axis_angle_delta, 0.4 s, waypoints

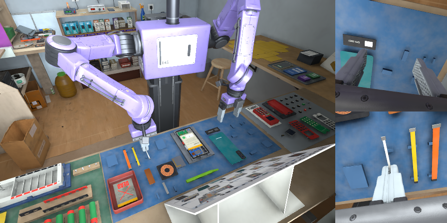R 450 -242 34, 0 0 -100, 13 -99 0, 2. L 413 159 73, 0 -1 -100, -12 99 -1, 82. Base. Camera 954 -294 618, -75 22 -62, 28 96 0

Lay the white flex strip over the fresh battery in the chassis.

right position: -0.1 14.8 1.7; rotation: -0.79 0.59 0.14 0.1; gripper: 0.0
left position: 0.0 0.0 0.0
base: 0.0 0.0 0.0
